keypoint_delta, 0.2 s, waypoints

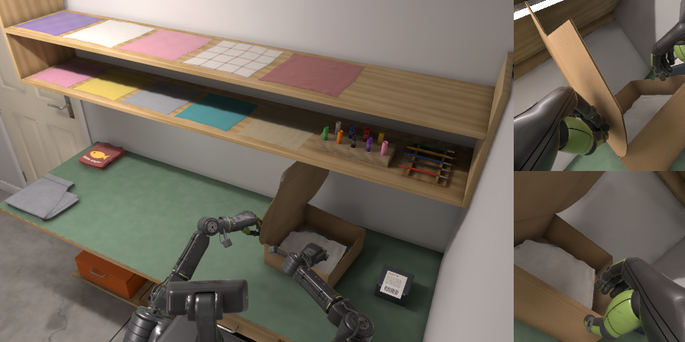R 207 1223 1135, 19 93 31, 56 -36 75, 41, tips 15 19 124, 21 75 125, 4 75 126, -12 75 122, -28 77 109. L 14 1167 1234, 53 82 24, -73 58 -37, 0, tips 14 -41 124, 21 -50 126, 4 -51 125, -13 -51 122, -28 -53 110. Base. Camera 1384, 0 58 82, 100 0 0

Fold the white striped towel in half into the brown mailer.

R492505516497502499506499502t500500500i500500500m500500500r500500500l500500500 L501500500t501497499i500500500m500500500r500500500l500499500 B500500500
